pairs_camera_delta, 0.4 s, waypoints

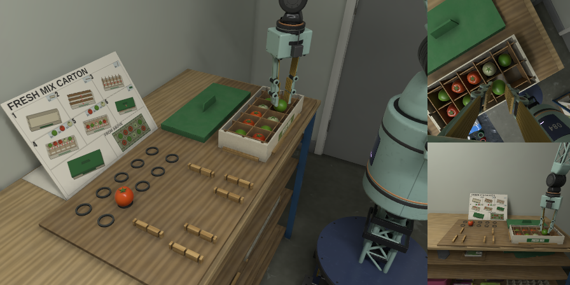R 239 -159 1234, 0 82 57, 92 -22 32, 38. Base. Camera 695, 1 -82 -58

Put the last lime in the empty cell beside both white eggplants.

position x=+0 y=+13 z=+9 rotation rx=+0.3 ry=-0.1 rz=+0.1 grip=+10 | base forward=+0 left=+0 turn_left=+0.0
